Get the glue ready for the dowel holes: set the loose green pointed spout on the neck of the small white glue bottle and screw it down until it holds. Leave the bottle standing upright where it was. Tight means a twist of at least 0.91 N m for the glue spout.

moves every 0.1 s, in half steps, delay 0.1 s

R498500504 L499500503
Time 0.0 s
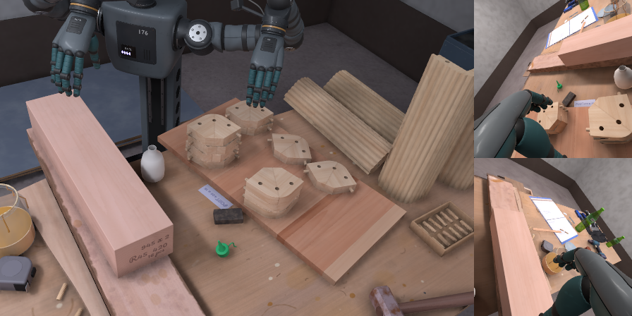C542 R433653473500600500479500402096t515488623i521606624m504606625r487607622l472604602e392637535 L533665494499600500521500598096t515512623i521394624m504394625r487393622l472396602e560661562

R498494504 L499494503
R499480503e504482500 L498480504e500480500
R499464503e503464498 L498464504e501466497
R498452504e504456500 L498452504e499452498
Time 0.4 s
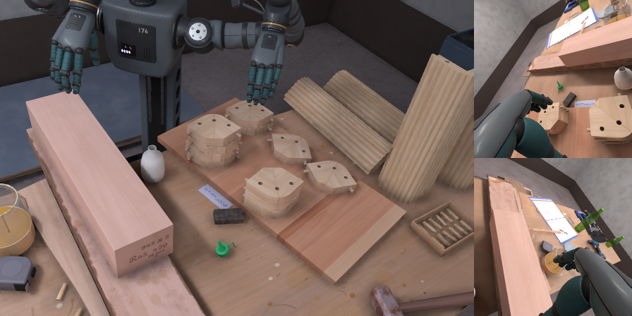C542 R434650473500600500479500402096t515488623i521606624m504606625r487607622l472604602e392635535 L533662495499600500521500598096t515512623i521394624m504394625r487393622l472396602e560659562

R498448504e510456501 L497446502e498442504
R499454503e509458499 L498452501e498450501
R499458503e503460498 L499458503e499458498
R497466502e498462497 L499464503e501470495
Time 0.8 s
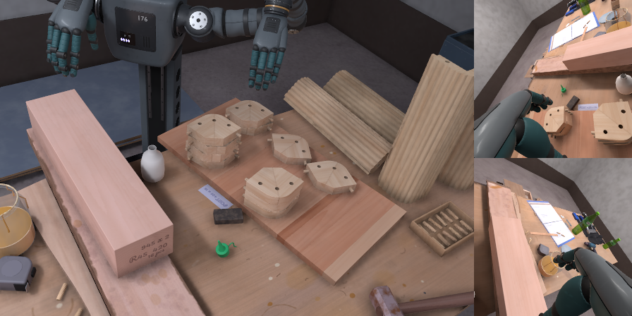C542 R434639473500600500479500402096t515488623i521606624m504606625r487607622l472604602e393625535 L533651494499600500521500598096t515512623i521394624m504394625r487393622l472396602e559648563

R497478502e495474496 L499478503e502486492
hold
hold
hold
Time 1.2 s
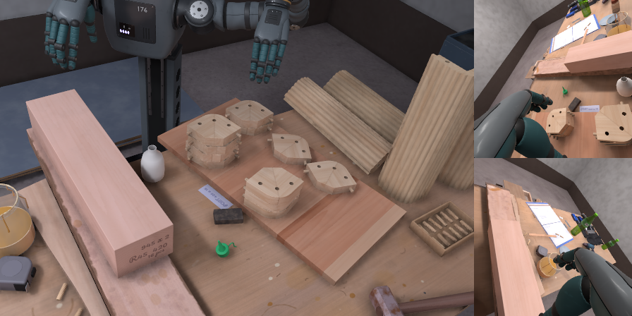C542 R433636473500600500479500402096t515488623i521606624m504606625r487607622l472604602e392619535 L533647494499600500521500598096t515512623i521394624m504394625r487393622l472396602e560644561

R499498505
hold
L498498504
Li501500500r500508501l500501501
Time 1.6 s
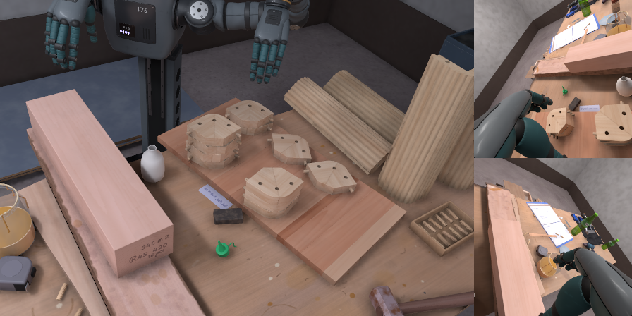C542 R434636473500600500479500402096t515488623i521606624m504606625r487607622l472604602e392619535 L533647494499600500521500598096t515512623i521394624m504394625r487393622l472396602e560644562

Li502500500m501500500r500538496l502520507
Li502500500m502500500r502563471l505552498
Lr502553450l507562471
Lr502526452l505541452
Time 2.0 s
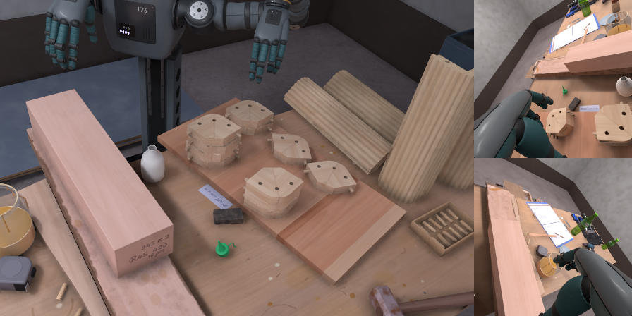C542 R433636473500600500479500402096t515488623i521606624m504606625r487607622l472604602e392619535 L533647494499600500521500598096t515512623i523395624m505394625r488448605l475435607e560643562

Ll502513464
Lr501500492l500500483
Lr501499497
Lr500500498l500499497
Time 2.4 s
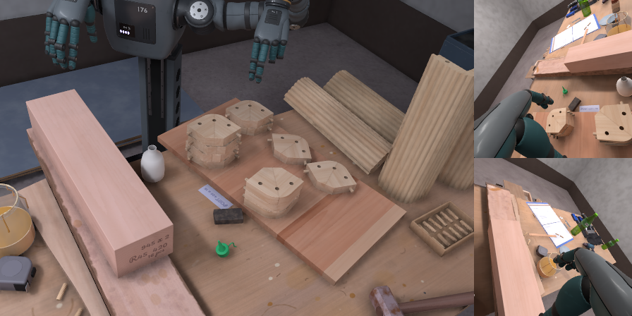C542 R433636473500600500479500402096t515488623i521606624m504606625r487607622l472604602e392619535 L533647494499600500521500598096t515512623i523394624m506394625r490460568l478462562e560643562

Ri501500500r500492501l500499501 Lr500500499l501499499
Ri502500500m501500500r500462496l502480507 Ll501499499
Rm502500500r502437471l505448498
Rm502500500r502447450l507438471
Ri501500500r502475452l505459452
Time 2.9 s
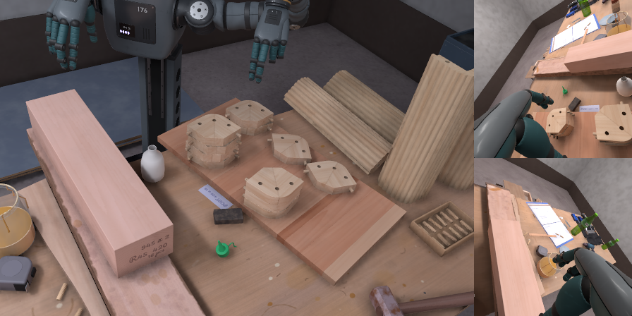C542 R433636473500600500479500402096t515488623i523605624m505606625r487565615l474579609e392619535 L533647494499600500521500598096t515512623i523394624m506394625r490460566l479461560e560643562

Rr501496473l502487464
Rl500500483
hold
R500500504499502498500t500505501i500492501m500494500r500500499l501501497 L499504503497500499500t500495501i500509501m500506500e502510499
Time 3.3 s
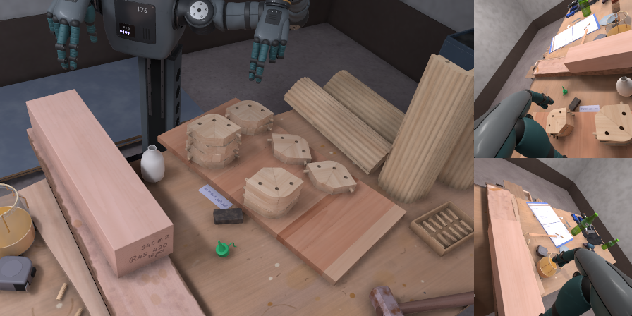C542 R433636473500600500479500402096t515488623i524605624m506606625r490540567l478538563e392619535 L533647494499600500521500598096t515512623i523394624m506394625r490460566l479461560e560643562

R503504505496504493500t500511501m500489500 L497512499492500502500t500489501i500514501m500511500e505522504
R506508506495506491500t500508501i500493500m500489500 L496518498489500502500t500489501i501514500m500512500e505514525
R510510508492508491500t500506500i500496500m500495500 L495524496485500502500t500487500i501511500m500512500
R516514511488512484500t500504500l500500499 L497538490479500503500t500488500i500512500m500512500
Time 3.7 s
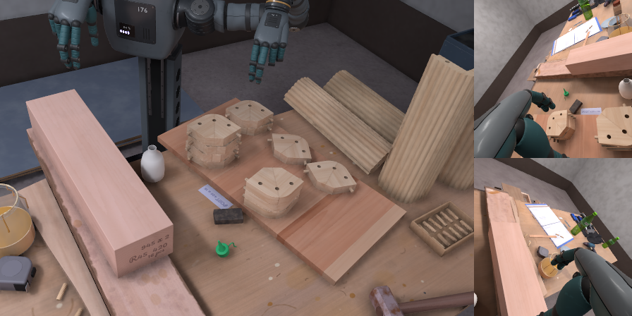C542 R435637474503600498476499403085t515497624i524597625m506596625r490540566l479539560e390620535 L533650493498600495521505598081t515502624i523408625m506404625r490460566l479461560e560646564

R522520513487516478500t500501500m500499500 L495552484472500507500t500488500i500512500m500512500
R523522512486518476500 L494560474469498507500t500489500i500505500m500511500
R525522511484518477500 L488560460473496505500t500496500i500503500m500505500e495496538
R525522511483518475500 L483554440482494501500t500497500m500504500
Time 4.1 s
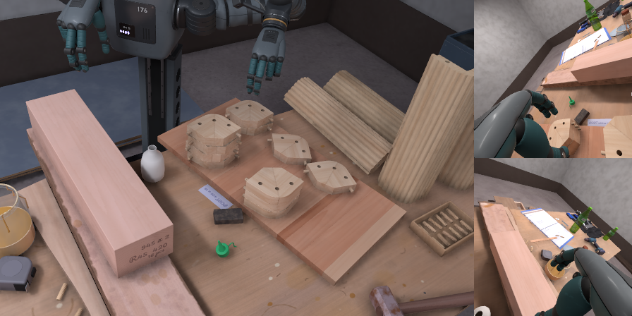C542 R440641475517598487465494407081t515499624i524595625m506595625r490540566l479539559e386623534 L532660488495597476520524595053t515488624i524421625m506419625r490460566l479461560e560646580

R523524512485518474500t500501500 L480546426494492497500t500501500m500501500
R523524512486518476500 L478538415500490496500t500493499i500504499m500504499r500500499l500500499
R525524511486518476500 L479534413503488494500t500498500i500501500m500501500r499500500l500501500
R526522513484518477500 L479532413505488492500t500494500i500503500m500503500r500500499l500500499
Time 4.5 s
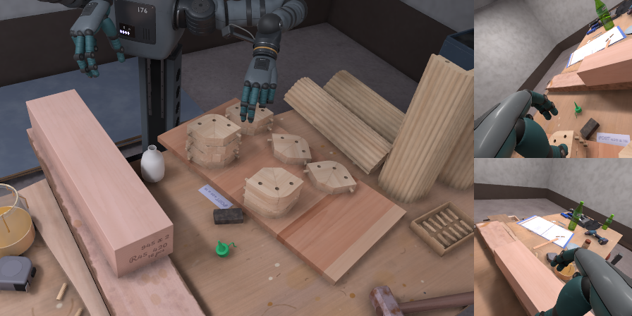C542 R446646476531591472451490414080t515499624i524595625m506594625r490540566l479539559e383627533 L528671472497595469515531594047t515485624i524423625m506422625r490460566l479461560e561647570

R527524514484520477500 L478532415503488494500t500501500i500499500m501499500r500500501l500500501
R526524513486520476500 L478532415502486492500t500501500i500499500l500500501
R526532513486518476500 L479532413504486491500l500500501e454552395
R526548513484518477500 L479534413505488492500e445540403
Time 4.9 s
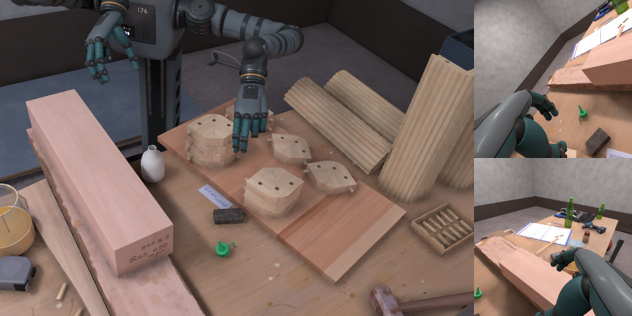C542 R453651478542580456437491423080t515500624i524595625m506594625r490540566l479539559e385631531 L524678453505596473508527596044t515483624i524424625m507423625r490460566l479461560e557658546

R526566513484518477500e525526483 L479538417505488492500l500500499e442534413
R526582513488514479500e528528484 L478548423505486492500r500500499e438532423
R523592512490512483500 L478556427503486494500e434528432
R522596510491512484500e535546481 L479564433505486492500e432524440
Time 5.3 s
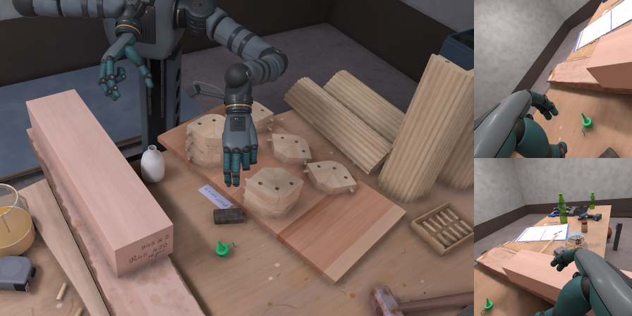C542 R459664479547567442426494433080t515500624i524595625m506594625r490540566l479539559e389637527 L520687435512597478501522597045t515483624i524423625m507423625r490460566l478461560e544665527

R522594510491512484500 L481568439505486492500e430518444
R519590509492510486500e533576485 L481568444505486492500
R517582509493510488500 L481562448503486494500
R514566508492508491500 L483550459503490494500
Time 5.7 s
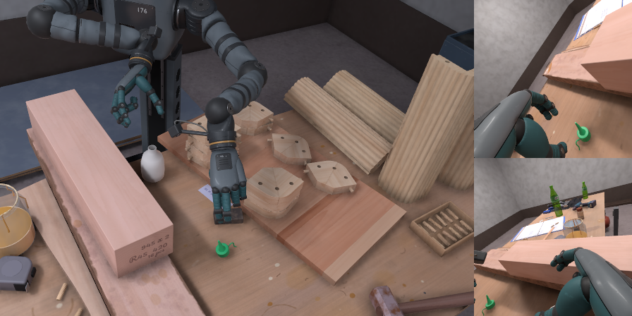C542 R465685480549557434421498439080t515500624i524595625m506594625r490540566l479539559e397650524 L516701420519597483492518598045t515483624i524423625m507423625r490460566l478461559e530669515

R511546507493506492500e513580502 L489536474501492495500
R504522507e498566504 L495520491
R497506502
R498498501
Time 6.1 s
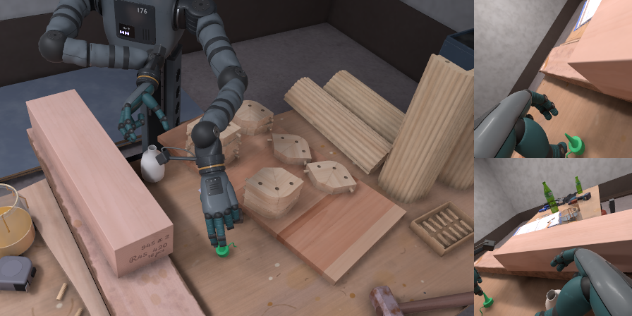C542 R467696481549551429418500443080t515500624i524595625m506594625r490540566l479539559e401664523 L514709413523596486487517598045t515483624i524423625m507423625r490460566l478461559e519670509

hold
hold
hold
R498498504 L497498506
R496498505 L496498509
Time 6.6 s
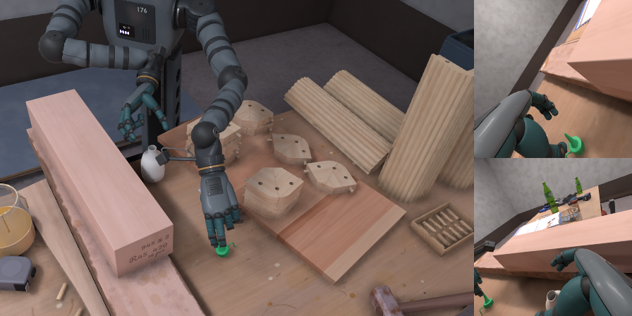C542 R467695481549551429418500443080t515500624i524595625m506594625r490540566l479539559e401664523 L514709413523596486487517598045t515483624i524423625m507423625r490460566l478461559e519670509

hold
hold
hold
R500512500t500502500e501514502 L501508502504500502500
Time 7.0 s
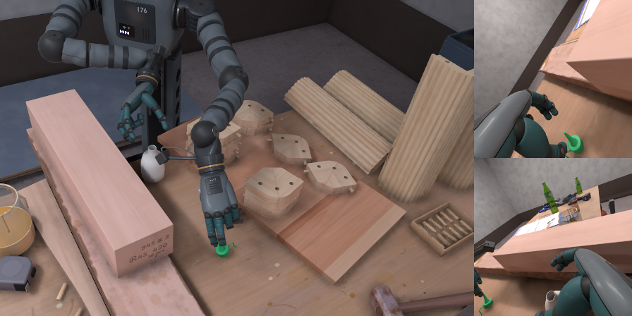C542 R467695481549551429418500443080t515500624i524595625m506594625r490540566l479539559e401664523 L514709414523596486487517598045t515483624i524423625m507423625r490460566l478461559e519670510

R502528496t500507501i500497501m500497500r500500499 L504518500506500503500
R503542494t500502500i500498500m500498500r500500499e510510501 L507528500508500505500
R505548492502500499500t500504500i500498500m500498500e512504500 L509536499508498505500
R505554492t500509500i500496500m500496500r500501498l500500498e514506501 L511540503506498503500
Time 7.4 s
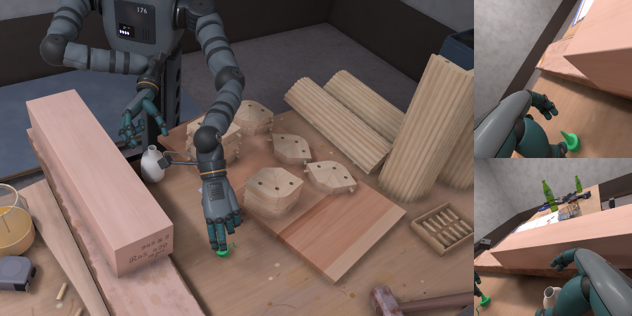C542 R467701480549551429418500443074t515504625i524593626m506592625r490540566l479539559e402666524 L515714413520597490487513598045t515483624i524423625m507423625r490460566l478461559e516670509

R505556492t500499500i500501500m500499500r500500501l500500501e517508501 L510538508504500502500
R505548492t500495500i500501500m500501500r500500501l500500501e520508502 L509534511
R506542494i500501500e520508502 L507530512
R503532498e517506501 L504522511
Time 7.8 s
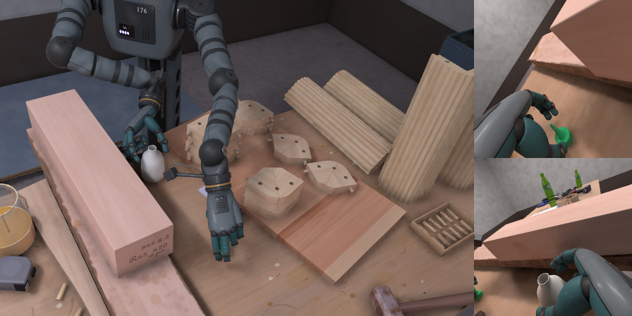C542 R469713478549552430418500443072t515505625i524592626m506591625r490540566l479539559e406668524 L518723413519598494486509599045t515483624i524423625m507423625r490460566l478461559e513672508

R502522499e510504501 L503516510
R500510500 L501508509
hold
R498500504
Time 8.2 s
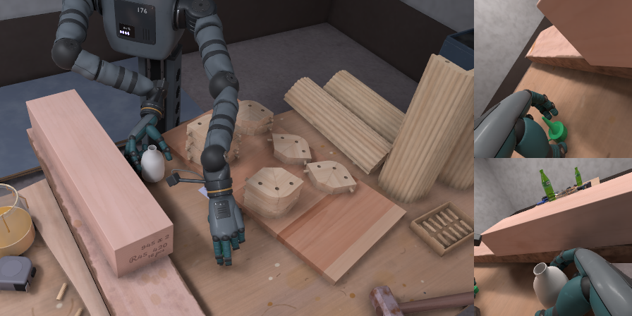C542 R470718477549552430418501443075t515502625i524592626m506592625r490540566l478539560e408669524 L519727414519598494486509599045t515483624i524423625m507423625r490460566l478461559e513674508

hold
hold
R498498501
hold
L498494508
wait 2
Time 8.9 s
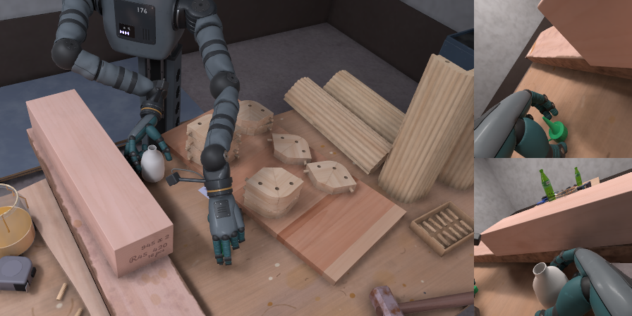C542 R470718477549552430418501443075t515502625i524592626m506592625r490540566l478539560e408669524 L519726415519598494486509599045t515483624i524423625m507423625r490460566l478461559e514674509

L499498505
hold
Rt500504500i500497500m500495500 Lt500495500i500505500m500504500
hold
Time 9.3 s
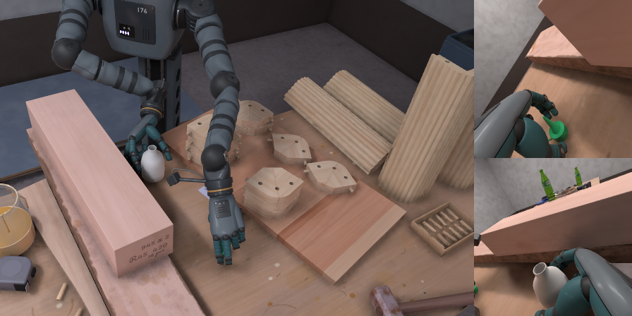C542 R470718477549552430418500443075t515502625i524592626m506592625r490540566l478539560e408669524 L519727415519598494486509599045t515483624i524423625m507423625r490460566l478461559e514674509

Ri500497500m500495500 Li500505500m500504500
Rt500503500i500497500m500495500 Lt500496500i500504500m500504500
Rt500503500i500497500m500495500 Li500504500m500504500
Rt500503500i500497500m500495500 Lt500497500i500504500m500504500
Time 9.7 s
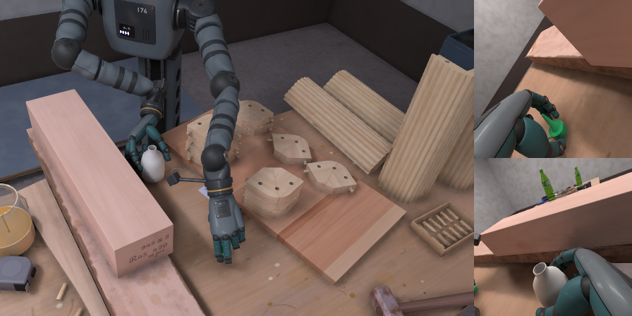C542 R470718477549552430418500443065t515506625i523587626m506585625r490540566l478539560e408669524 L519726415519598494486509599034t515478624i524430625m507428625r490460566l478461559e514674509

Rt500503500i500497500m501500500 Lt500496500i500504500m500504500
Rt500504500i500497500 Li500504500m500504500
Ri500497500m500502500 Lt500501500i500499500m500504500
Rt500498500i500496500 Li500499500m500504500
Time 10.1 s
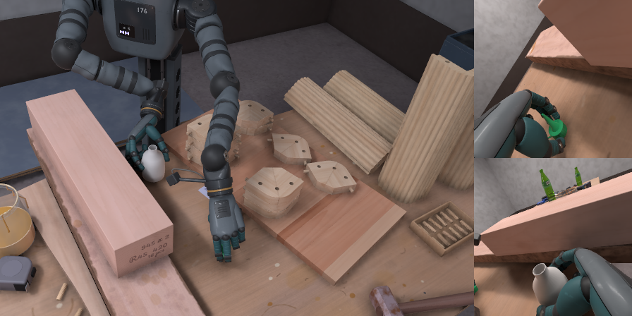C542 R470718477549552430418500443060t515509625i523584626m507584625r490540566l478539560e408669524 L519726415519598494486509599028t515476625i524433626m507433625r490460566l478461559e514674509

Ri500496500 Lt500493499i499504500m499501500
Ri500496500 Lt501480495i499510498m499506498r500499498l501500498
Ri500499500 Lt501479494i499510497m499506497r500500497
Rt500512499i500495499m500494499r500500499l500500499 Lt502478493i499511496m500509496r500500497l501500497
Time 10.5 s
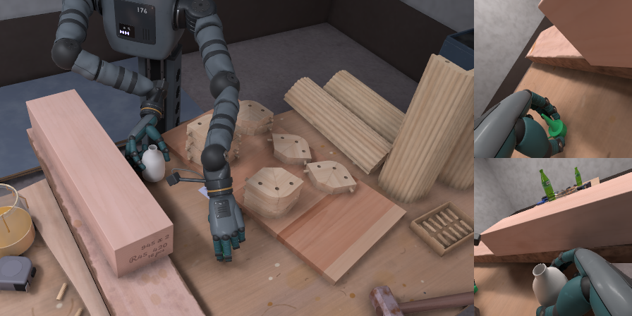C542 R470718477549552430418500443060t515507625i523580626m506585625r490540566l478539560e408669524 L519726415519598494486509599025t515474624i524434626m506434625r490460565l479461558e514674509

Rt501525497i499489498m500488498r500500497l501500497 Lt503478493i498512496m500510496r500500497
Rt502534493i499484497m500484496 Lr500500497l501500498
Rt502531494r500500497l501501497 Lt503477493r500500497l500500498
Rt503533493i498481497m499482496r500500497l501500498 Li498513497m500511496r500500497l500500498
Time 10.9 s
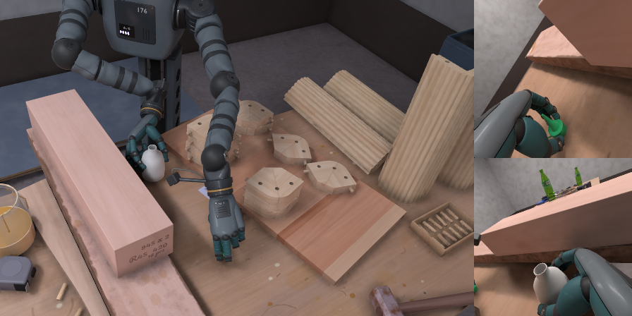C542 R470718477549552430418500443053t515512624i524579625m506582625r490540563l479539557e408669524 L519727415519598494486509599024t515473624i524434625m506435625r490460561l479461555e514674509

Rl500500498 Lt502476492i498513496l500500498
Rr500500497l500500498 Lt502475492r500499497l500499498
Rt503534492m500483496l500500498 Lt502474491l500499498
R499500503r500501497l500501498 L500486507t503473491i498514496
R499502503 L502464511t503473490m499512495r499499499l500499499
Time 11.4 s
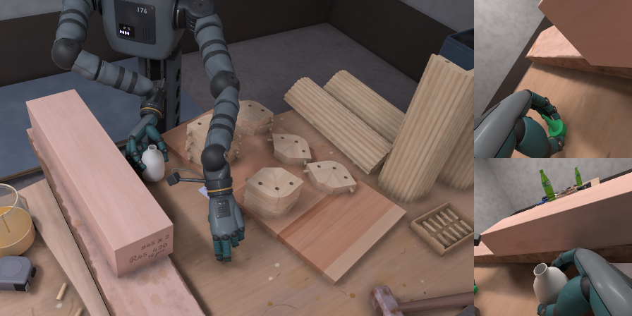C542 R470718477549552430418500443053t515512624i523578626m506581625r490540560l479540554e408669524 L519727415519598494486509599024t515474624i524434625m507435625r490459557l479460552e514674509

L499440517500498500500t503472490
Ri499481496r500501498l500501498 L489426525501496502500i498515495r499499499l500499499
L476422535499492503500t504470489i497516494m500513494r500498499
L464424542499490503500m500514494
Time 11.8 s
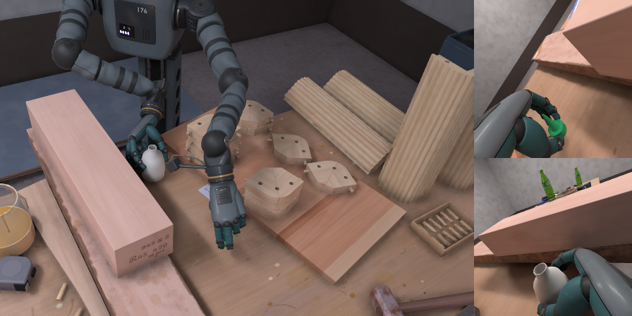C542 R470718477549552430418500443053t515512624i524578626m506581625r490541557l478541552e408669524 L518715417518598494484509598023t515473624i524434625m506435625r490459556l478459551e520672510

Rr499501499 L457430549499488503500
L453434551499484503500i498516495m499513495
L450444557500476504500
L445456565499468505500
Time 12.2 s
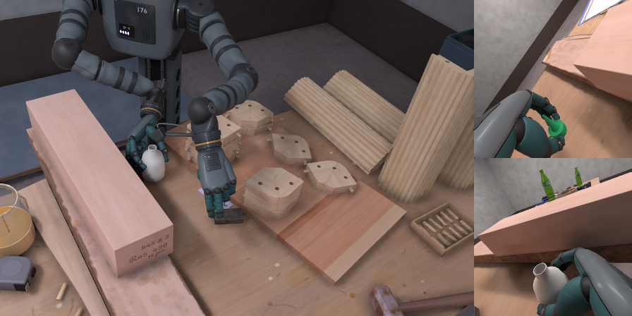C542 R470719477549552430418500443052t516512624i524578625m507581625r490542556l478541551e408669524 L510700427517598494475510596023t515473624i523434625m506435624r490457556l478459551e526669513

L444466570497464506500e485494490
L442472571498462508500e480496489
L448478565497464506500
L457488553496470505500
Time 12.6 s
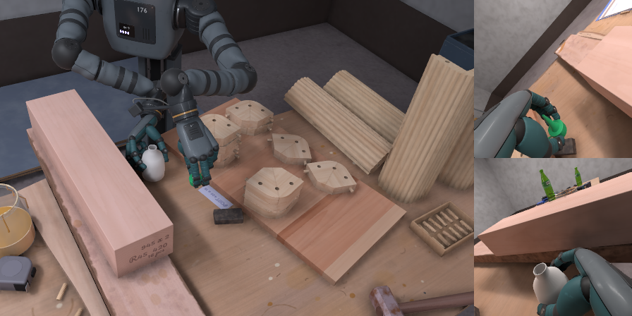C542 R470719477549552430418500443052t516512624i524578625m507581625r490542556l478541551e408669524 L498692441513599495450511586023t515473624i524434625m506436624r490457556l478459551e524668512

L462492546498476504500e482488490
L461494544498478504500e497448490
L459496549498476504500e498414489
Re500498500 L460500554498472504500e489406493
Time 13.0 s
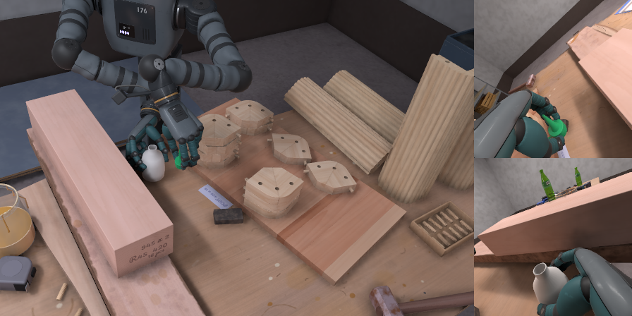C542 R470719477549552430418500443052t516512624i524578625m507581625r490542556l478541551e408669524 L489690452511599494434512574023t515473624i524434625m506436624r490457556l478459551e521664509

L457500558496468505500t503469488e475410494
L448502565496466505500e456416493
L445506572496464505500e443428494
L447518568496464505500e440452493
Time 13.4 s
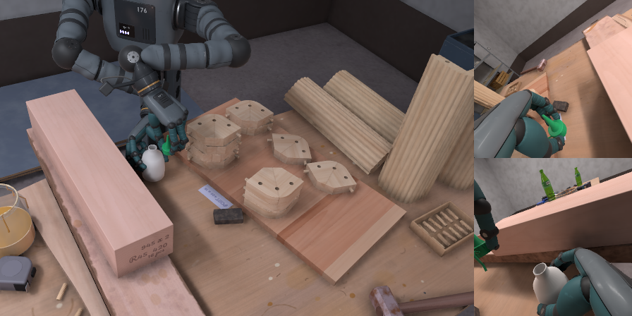C542 R470719477549552430418500443052t516512624i524578625m507581625r490542556l478541551e408669524 L480690464510599492419513557023t515473624i524434625m506435624r490457556l478459551e516644508

L456528559495470503500e447478492
L467530543497480502500e456490493
L477526528499488503500e467494496
L488514514501494502500e483496499
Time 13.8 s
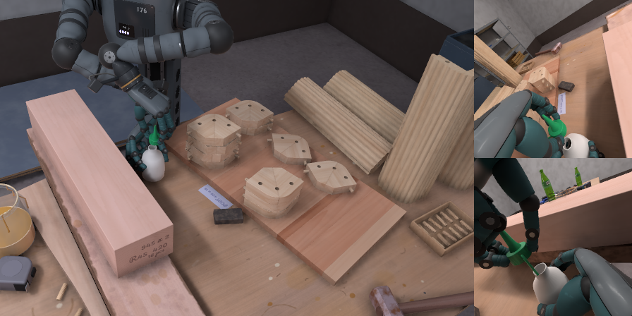C542 R470719477549552430418500443053t516512624i524578625m507581625r490542556l478541551e408669524 L471695476510599489408513537023t515473624i524434625m506435624r490457556l478459551e505637507

hold
hold
hold
hold
hold
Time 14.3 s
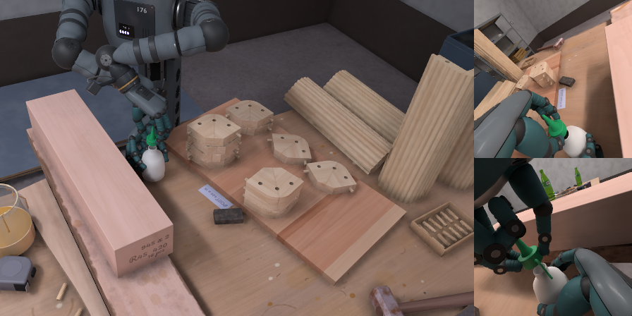C542 R470719477549552430418500443052t516512624i524578625m507581625r490542556l478541551e409669524 L470697477509599490407512534023t515473624i524434625m506435624r490457556l478459551e503637507

L497502499t502470489
hold
L498500501
hold
hold
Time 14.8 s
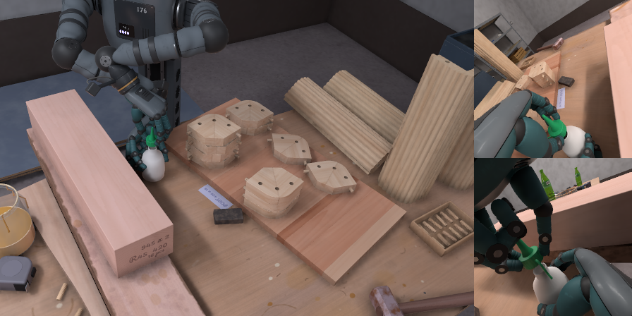C542 R470719477549552430418500443052t516512624i524578625m507581625r490542556l478541551e409669524 L469697477509599490407512535023t514473624i524434625m506435624r490457556l478459551e503637507

L498502504496500498500
L497506506489500493500e483496499
L495510508485500490500
L497508506488500491500e472492500
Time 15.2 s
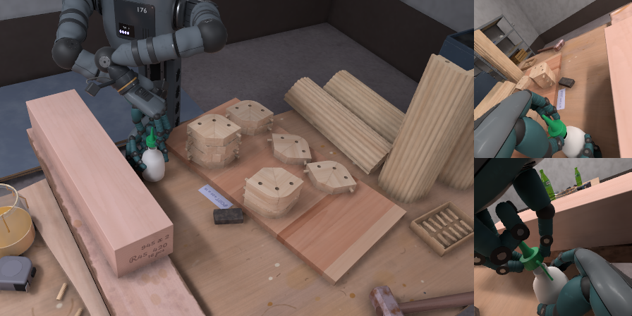C542 R470719477549552430418500443052t516512624i524578625m507581625r490542556l478541551e409669524 L469698477512598487407516534023t514473624i524434625m506435624r490457556l478459551e502636506

L499508505494500494500e479486503
L499508503e485492502
L499508503e491496501
L499506503e491496501
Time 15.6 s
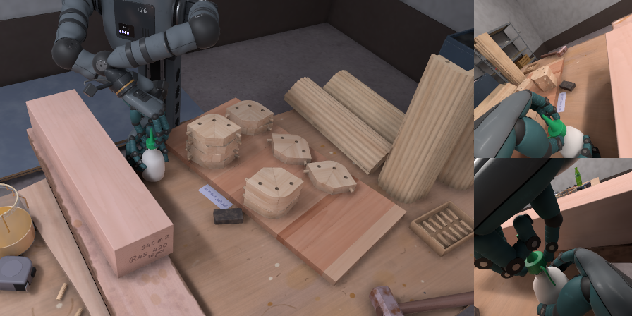C542 R470719477549552430418500443053t516512624i524578625m507581625r490542556l478541551e409669524 L469700478516597481408522533023t514473624i524434625m506435624r490457556l478459551e498634507

L499508503e489494502
L498508504e489494502
L499506503e489496502
L499506503e489496502
